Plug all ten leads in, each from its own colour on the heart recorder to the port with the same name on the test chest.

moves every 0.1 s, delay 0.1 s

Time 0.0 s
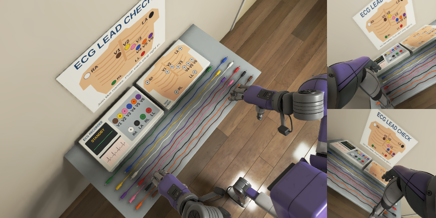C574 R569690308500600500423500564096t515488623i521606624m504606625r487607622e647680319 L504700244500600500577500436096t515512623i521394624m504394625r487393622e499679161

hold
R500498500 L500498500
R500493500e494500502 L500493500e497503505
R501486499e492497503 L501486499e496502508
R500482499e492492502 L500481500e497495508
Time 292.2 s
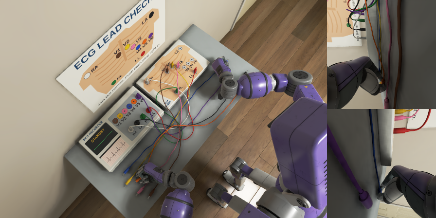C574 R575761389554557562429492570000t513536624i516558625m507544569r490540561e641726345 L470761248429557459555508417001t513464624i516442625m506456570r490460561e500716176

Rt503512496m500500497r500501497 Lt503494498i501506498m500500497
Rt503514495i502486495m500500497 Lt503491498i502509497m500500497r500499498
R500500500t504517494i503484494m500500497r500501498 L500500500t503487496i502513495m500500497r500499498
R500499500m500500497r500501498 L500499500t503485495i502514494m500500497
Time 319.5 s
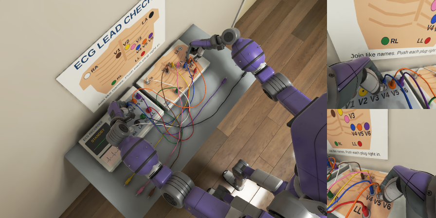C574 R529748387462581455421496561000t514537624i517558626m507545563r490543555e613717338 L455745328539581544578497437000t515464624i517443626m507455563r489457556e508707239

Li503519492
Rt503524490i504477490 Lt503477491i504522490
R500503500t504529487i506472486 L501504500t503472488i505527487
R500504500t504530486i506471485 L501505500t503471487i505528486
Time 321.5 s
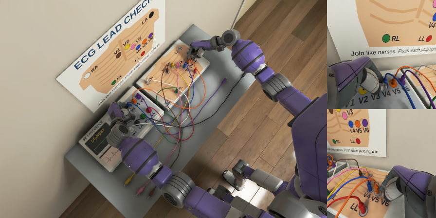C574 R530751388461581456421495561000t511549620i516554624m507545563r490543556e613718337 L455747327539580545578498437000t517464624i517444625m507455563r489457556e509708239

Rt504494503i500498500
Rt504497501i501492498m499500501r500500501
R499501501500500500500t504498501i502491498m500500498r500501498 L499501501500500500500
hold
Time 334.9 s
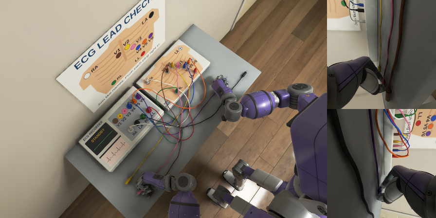C574 R571761363547557568421492561001t513535624i516557626m506543574r490540566e641728331 L471761236441557443573508432001t513466625i516443626m506456574r490460565e516721173

Rm500500497r500500497 Lt503487496i502513495m500500497r500500497
Rm500500497r500500497 Lm500500497
Lm500500497r500500497
Rm500500497r500500497
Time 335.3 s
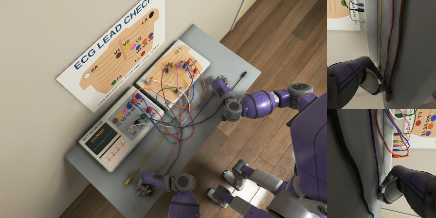C574 R571761363547557568421492561000t513535624i516557626m506544569r490541561e641728331 L471761236441557443573508432000t513465624i516443626m506456569r490460561e516721173

Lm500500497r500500497
Rt503514496i503485495m500500497r500501497 Lt503485495i502515495m500500497r500499497
R500501500t503516495i503483494m500500497 Lt504483494i503517493m500500497
R500500500t503517494i503482493m500500497r500501498 L500499500t504482494m500500497
R500499500m500500497r500501499 L500498500i503518493r499499499
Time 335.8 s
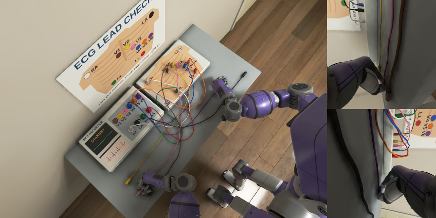C574 R571761363547557568421492561000t513536624i516557626m506544565r490541557e641728331 L471761236441557443573508432000t513465624i516443626m506456565r490459557e516721173

R500496500m500501498r500501499 L500496500t503485495i503515494m500499498
R500491500t503512496i502487495r500501499 L500492500t502490497i502510497r500499499e496494500
R500489500t503508498i502491497 L500489500t502491498i501508498
R500493500 L500493500r500499500
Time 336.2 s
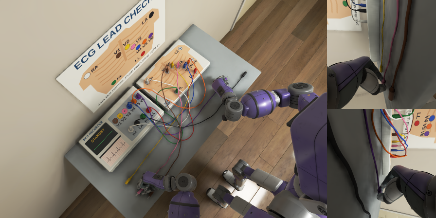C574 R571758363546557568421492561001t513535624i516557626m506545563r490543556e641727332 L471758236440557444573508432001t514465624i517443626m506455563r490458556e515720173

Rr500500501 L500498500i501509497m500500501
Ri501492497m500500501 Lr500500501
hold
hold
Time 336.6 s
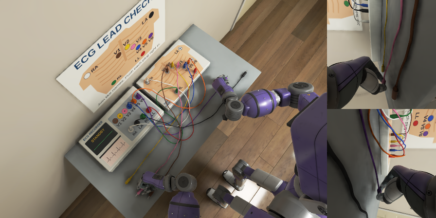C574 R571757363547557567421492561001t514535625i517557626m506545563r490543557e641727332 L471757236441557443573508432001t514465625i516443626m506455564r490457556e514719172

R500496501499500501500 L499496501501500499500
R499491502497500503500 L499490504503500497500
R495483505493500505500 L497481511507500493500
R492476508489500507500 L494473519510500490500
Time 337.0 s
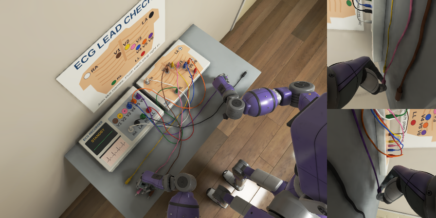C574 R571755364545561565421492561001t514535625i516557626m506545564r490543557e642726333 L471754238443561445573508432001t514465625i516443626m506455564r490457557e514718172

R488471511486499510500 L492468527512500488500t501490496i502511496
R486470513484499511500t501510497i501491497m500500499e497486513 L491467532514500487500t501490497i502510497m500500499
R486469514484499511500e495486513 L490466534514500487500
R486469514484499511500i501490497r500500499e494487510 L489466534514500487500
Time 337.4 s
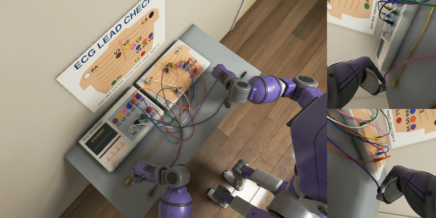C574 R565743368534580550422494562001t514535625i516557626m506545564r490543557e641721337 L468741250456580459574507434001t514465624i517443626m506455563r490457557e509716178

R486470513485499512500i501491497e493489508 L489467533514500487500
R486472513485500512500t501509497e491490508 L490468533514500487500i501511496r500500499
R485476514484499511500 L490473535514501487500i501510496
R485483515484499511500 L489480535514501487500
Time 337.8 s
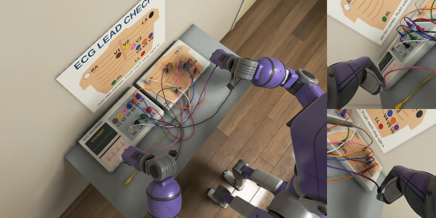C574 R558730373518594530422495563001t513535624i516557626m506545563r490543556e638716341 L464727266474594477576506435001t513465625i516443626m506455563r490457556e504715192

R485490515484499512500 L488489536515500487500i501509497
R485498515485499512500 L489497536515500487500t502488496i501511496
R485501515485499512500 L489502537514500487500t503486496i502513496
R486503515485499511500t502512497i502489497 L488503537514500487500t503485495i503515495
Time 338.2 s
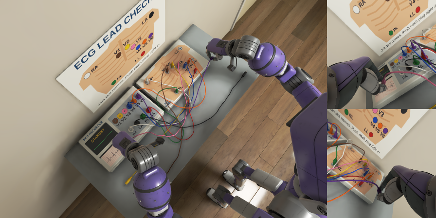C574 R551727379501600506422497562001t513535624i516557626m506545563r490543556e633715343 L460723283494600499576504435001t513465624i516443626m506455563r490457556e502714205

R486503515485500511500t502513496i502487496 L488503537515500488500t503484495i503517494
R485503515485500511500t502511497i502489497 L488504536515499488500t503482493i503518492
R485503514484499512500t502509498i501491497 L488504537514499487500t503481493i503519492
R486504514485499512500t502510497i502490496 L489505536514500488500
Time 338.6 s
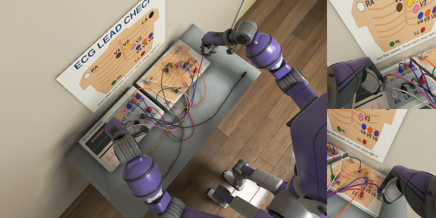C574 R543728384485597482421499562001t513535624i516557626m506545563r490543556e627714342 L456724300514597520577502436000t514465624i518444626m506455563r490457556e503713217

R486504514486500511500t502509497 L489504535514500488500
R486503513486500510500t502510497i501491497 L489505533513499489500
R490502510490500507500t502512497i501490497 L492504525510499492500t509484495i495518492
R494502506494500505500t503514496i502488496 L495503515506499495500t512485495i495518491
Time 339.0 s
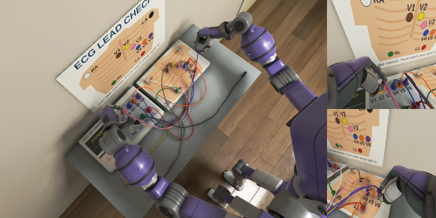C574 R537730389471587461421500561001t513535624i516557626m506545563r490543556e619712343 L452726316531587538577500436000t508460623i525446626m506455563r490457556e504708230

Rt503515495i502486495 L497501507t513488496i495516492r500499500
Rt503509497i502491497 L499501501501500500500t514490497i495514494
R500500500i501491497 Lt511494499i496509497
hold
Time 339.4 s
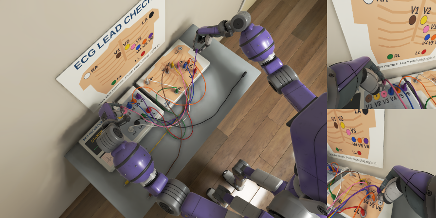C574 R536730390468585458421500561001t513535624i516557626m506545563r490543556e617711343 L451726319534584542577500436000t512464624i519444626m506455563r490456556e505706233

Li500509497
Lt501490497
hold
R500502501 L499502500t499490497r500501500
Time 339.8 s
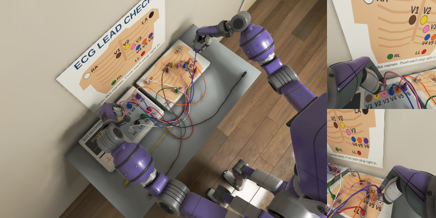C574 R535730390468585458421500561001t513535624i516557626m506545563r490543556e617711343 L451726319534584542577500436001t518465625i516443626m506455563r490456556e505706233

R499507501499500500500 L499506501
R498512502499500501500 L500512503501500499500
R497516503499500501500 L499517504
R496519503498500501500 L499520504501500499500
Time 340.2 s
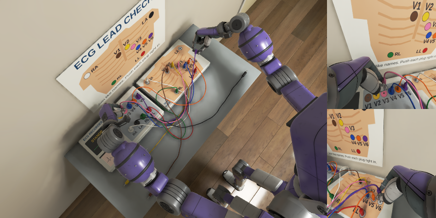C574 R535733391467584458421500561001t513535624i516557626m506545563r490543556e617711343 L451730320535584542577500436001t516465625i516443626m506455563r490457556e505707234

R496520502498500501500 L499519504502500499500
R497517502499500501500 L499517503
R498514502499500501500 L499514503501500499500t499491497
R498508502 L499508502
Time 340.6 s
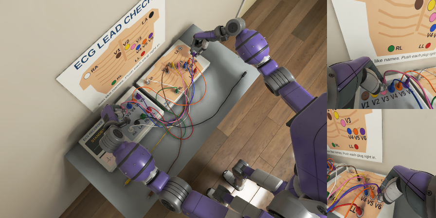C574 R533741392466583455421500561001t513535624i516557626m506545563r490543556e614712342 L450738321536582544577500436001t516465625i516443626m506455563r490457556e506708235

L500503501
R500500500
hold
hold
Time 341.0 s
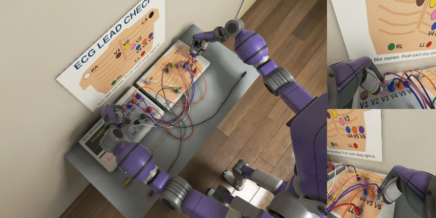C574 R533743392466583455421500561001t513535624i516557626m506545563r490543556e613712341 L450739322536582544577500436001t514465624i516443626m506455563r490457556e507708236

hold
R500502500499500501500 L499501500501499500500
R500503500498500501500 L499502500502499501500t501490497i501510496
R500504500496500501500 L500504499502500502500
R500505500495500502500 L500505499503500502500
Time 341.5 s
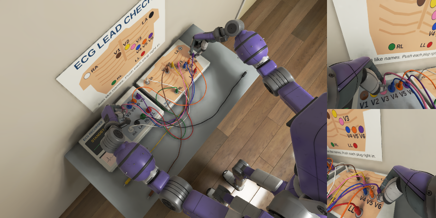C574 R533744392465582454421501561001t513535624i516557626m506545563r490543556e613712341 L450739322535582546578501437001t514465624i516443626m506455563r490457556e507709235

R501506500496500501500 L500505500503500502500
R501504500497500501500 L500503500
R500501500
hold
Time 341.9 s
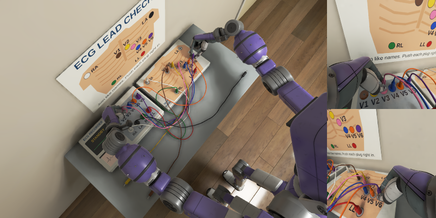C574 R533745392463578449421503561001t513535624i516557626m506545563r490543556e611710342 L450741322533581548577506437001t514465624i516443626m506455563r490457556e508711234

hold
hold
L500500501
R499501501 L500501501499500499500
R499501501499499500500 L500502501498500498500
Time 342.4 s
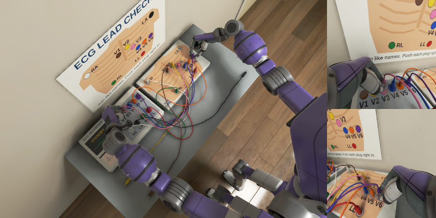C574 R533745392463578449421503561001t513535624i516557626m506545563r490543556e611710342 L450741322533581548577505437001t514465624i516443626m506455563r490457556e508711234

R499501500 L500502501498500498500
R500503500 L500503501
R500504500 L500505500499500499500
R500504500 L500505500
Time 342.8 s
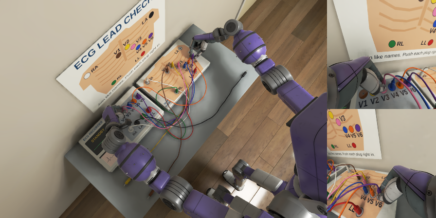C574 R533746392464577448420503560001t513535624i516557626m506545563r490543556e610709342 L450743322535581546577502437001t514465624i516443626m506455563r490457556e508709236

R500505500 L500505500
R500506500 L500506500t501489497i502511497r500499500
R500505500t501512497i502488496 L500506500t500487496i502513496
Rt501514496i503486495 Lt501485495i503515495
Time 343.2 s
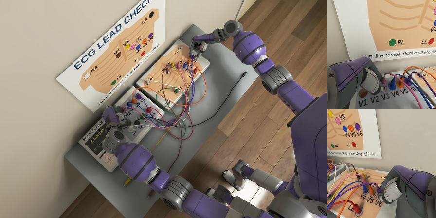C574 R533748392463577448420503560001t514535624i516557626m506545563r490543556e609709342 L450744322536581546577502437001t514465624i516443626m506455563r490457556e508709236

R501504500t501516495i503484494 L501505500t501483494i503517493
R501504500500500500500t501518494i502483493 Lt502481493i503518492
Rt501519493i502481492 Lt502480492i503520491
Rt502520493i503480492
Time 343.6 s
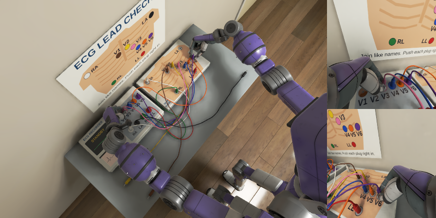C574 R533748392463577448420503560000t513535624i516556626m506545563r490543556e610709342 L450744322536581546577502437000t513465624i516444626m506455563r490456556e508709236

Rt503523491i504478490 Lt503477491i504522490
Rt505529487i506472486 L500504500t504471488i506528486
Rt505530486 Lt504470487i506529485
Ri505471485 L500505500
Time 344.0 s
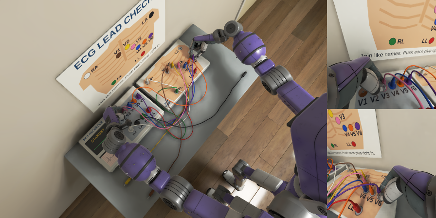C574 R533748392463577448420503560000t513536624i517556626m506545563r490543556e610709342 L450745322536581546578502437000t513464624i516444626m506455563r490456556e508709236

R500503501t505529487
hold
R500504500 L501506500
R500506500 L501508500
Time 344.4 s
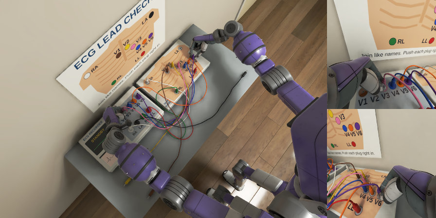C574 R533748392463577448420502560000t512536624i516556626m506545563r490543556e610709342 L450745322536581546578502437000t513464624i516444626m506455563r490456556e508709236

R500508500 L500510499
R500510500 L501512499
R501512500 L501514500
R501513500 L501515500
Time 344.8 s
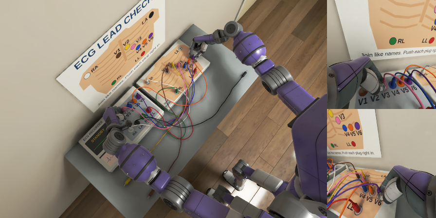C574 R533749392462577448420502560000t513536624i516556626m506545563r490543556e609709342 L450745322535581547578503437000t514464624i516444626m506455563r490456556e508710236

R501514500 L501516500
hold
hold
R500504500t503524490i504476489 L501505500t502476490i504524489
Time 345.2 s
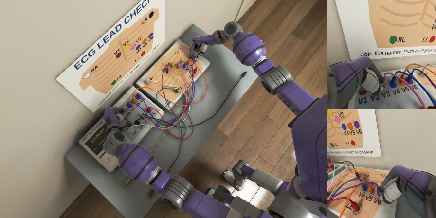C574 R533750392462577448420502560000t514536624i516556626m506545563r490543556e609709342 L450746322535581547578503437000t515464624i516444626m506455563r490456556e508710236

R500499500t501509497i502491497 L501499501t500491497i501509497
R500498500t500499500i499500500 L500498501t500501500i499500500
R501498501t500499500i499501500 L499498499t500501500i499499500
R503496504t500499500i499501500 L498496496t501501500i500498500
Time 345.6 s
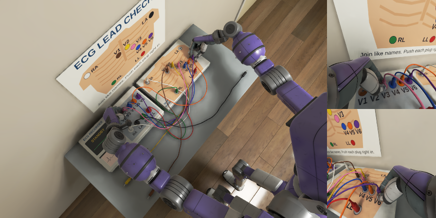C574 R533750392463577448420503560002t513534624i516558626m506545563r490543556e609709342 L450746322536581546577501437002t513466624i516443626m506455563r490456556e508710236

R505493507t501498500i500502500 L495493493t501502500
R508489509t501496500i500503500 L493490490t501503500i500497499
R511487510501500499500t501498500i499504499m500501503r500498504 L492487487499500501500t500502500i499496500m500501503r500501503
R514485506505500497500m500498507r500499505 L495486483496500504500r500503506
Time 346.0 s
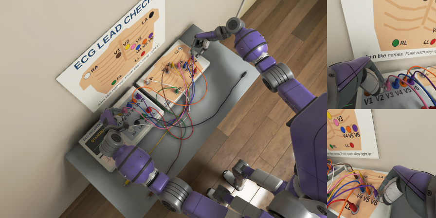C574 R536746396463577448420503560006t514532624i516560626m506545563r490543556e610706343 L448742318536582546578502437005t515468624i516441625m506455563r490456556e507709235

R517485500508501494500m500499504r500499506 L498487479493500506500m500501507r500503507
R521486493511501491500t501500500m500499506r500499506 L503489476490500508500m500500505r500502506e496508476
R523486489514500490500m500500505r500499505 L506489473488499511500m500500503r500500504
R524486487515500490500m500500505 L507490473487499512500t501500500m500500502
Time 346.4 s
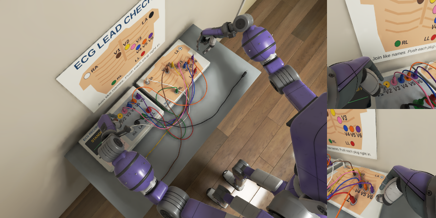C574 R544740395471587460421502562006t515532624i515562625m507544570r490541564e619711343 L447737308526590535578503437006t514468624i515438626m506456569r490460564e505712227

R523486487514500490500 L507490473486500511500m500500502r500500502
R523486487514500489500 L506490473486500511500m500500502
R523487487514500489500 L506491474487499511500m500500502
R523487487515500489500 L507491473487499511500m500500502
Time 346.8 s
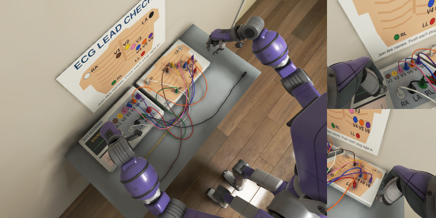C574 R555734391486597481422501562006t515532624i515562625m507544574r490540566e633715342 L449733296508598517578504438006t515469624i515438626m507456571r490460566e504714216

R523489487515501489500 L507492473486500511500m500500502
R523494487514501489500 L506497473486500511500m500500502
R523501487514500489500 L505502473486499511500
R523507488514500489500 L506508474487499511500
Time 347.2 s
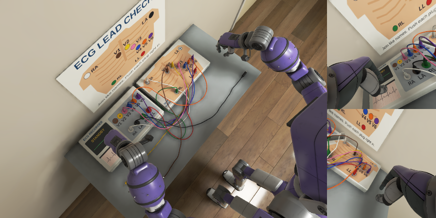C574 R566731386502600505423499564006t515532624i515562625m507544574r490540566e645714341 L452730283491599497578505438006t515469624i515438626m507456574r490460566e503714208

R524510488514500489500 L507511474487500511500
R523511487514500490500 L507511473487500511500
R523512487514501489500 L506512473486499511500
R524513487515501489500 L506513473486499511500
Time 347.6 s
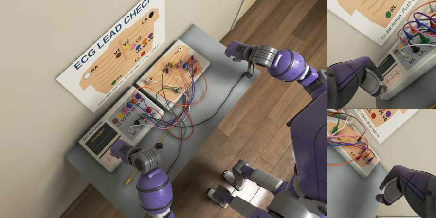C574 R577735381517595526423497563006t515532624i515562625m507544574r490540566e656714339 L454735270474594477577507437006t515469624i515438626m507456574r490460566e504716199

R524513488515501489500 L506513473486499511500
R524513488515501489500 L507512473487499511500
R523513488515501489500e516495495 L506512473487499511500
R523514488515501488500 L506514473486499512500
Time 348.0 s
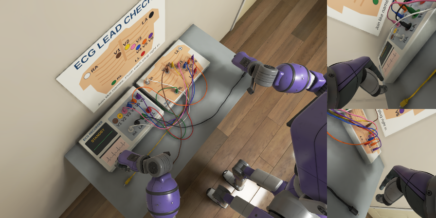C574 R588740377533582547423494563006t515532624i515562625m507544574r490540566e665713336 L456740258459581459577507437006t515469624i515438626m507456574r490460566e506717191

R521514490514501489500 L505514476487499511500
R516516492513501490500 L504516482488499510500
R510517494512500491500 L503517489489500509500
R504515497509500493500 L502515495492500507500e502503502
